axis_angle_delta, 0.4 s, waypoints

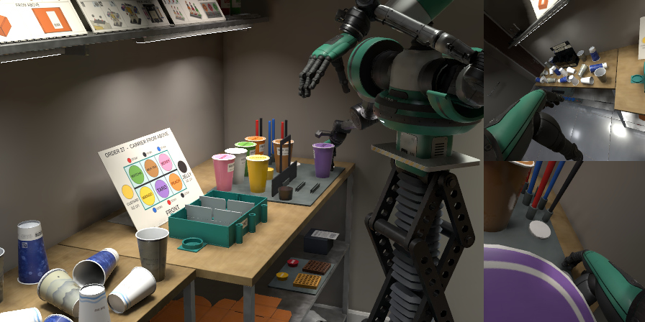R -163 -819 22, -1 -1 -100, -2 -100 1, 76, tips 15 1 124, 24 92 126, 6 91 125, -9 40 66, -21 39 60. L 412 181 530, 0 0 -100, -100 0 0, 96, tips 15 12 123, 21 -106 124, 4 -106 125, -13 -107 122, -28 -104 102. Base. Camera 1137 1480 754, -35 -90 -26, -93 37 -1

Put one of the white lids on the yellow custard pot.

right position: -0.1 0.2 -0.1; rotation: 0.96 -0.19 -0.20 0.3; gripper: 5.2; thumb: 0.0 1.3 0.0; index: 0.0 -1.3 0.0; middle: 0.0 -1.2 0.0; ring: 0.0 0.0 0.0; little: 0.0 0.0 0.0
left position: 0.0 -0.2 0.0; rotation: 1.00 -0.07 0.06 0.1
base: 0.0 0.0 0.0
